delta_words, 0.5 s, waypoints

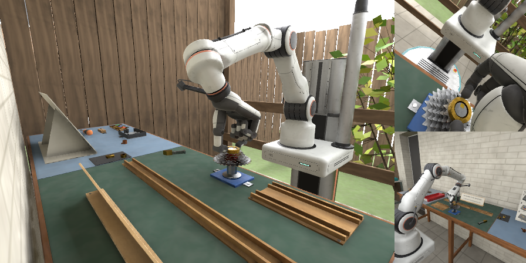R 105 212 648, 1 100 -1, 77 0 64, 27, tips 23 34 154, 24 100 156, 9 64 89, -14 60 79, -31 60 72. Base. Camera 302, 0 22 98, 100 2 0

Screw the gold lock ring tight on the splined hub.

R right 1 away 1 ccw 62 close 1t500499501i499500500m500498515r500498508l500498509 B500500500
